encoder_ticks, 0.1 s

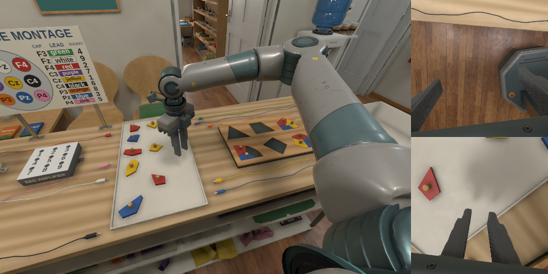R joints 102 38 -105 108 -83 81 39, 579 -187 89, -1 -1 -100, 47 -88 0, 28. L joints -5 120 12 130 117 -76 41, 391 411 228, 0 0 -100, 0 -100 0, 128. Torso joints 623. Base. Head -29 41. Camera 128 -40 556, 66 -37 -66, -48 -88 0
3208,2485,855,3273,1101,2964,2495,28,1994,3415,2188,3530,3385,1185,2520,128,623,0,0,2048,1719,2514

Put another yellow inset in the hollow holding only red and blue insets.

3198,2383,863,3190,1113,2956,2490,28,1995,3414,2188,3530,3385,1185,2519,128,622,0,0,2048,1719,2514
